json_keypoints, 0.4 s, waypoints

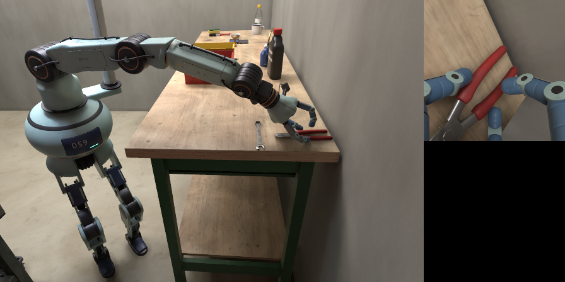R 708 513 31, 48 59 -65, 87 -29 39, 45, tips 0 -36 146, 15 9 141, -32 19 147. Camera 1078 -158 446, -66 52 -53, 64 77 -4
{"arm": {"points": [649.9, 442.0, 108.6, 679.7, 522.2, 18.5, 736.2, 503.4, 43.5], "thumb": [0.0, -36.4, 146.3], "index": [15.1, 9.0, 140.6], "middle": [-31.7, 19.1, 146.6]}}

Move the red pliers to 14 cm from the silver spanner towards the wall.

{"arm": {"points": [649.9, 442.2, 122.7, 667.0, 526.5, 26.9, 748.7, 499.3, 63.1], "thumb": [0.0, -45.4, 146.3], "index": [37.4, 21.4, 146.2], "middle": [-39.7, 23.1, 146.6]}}
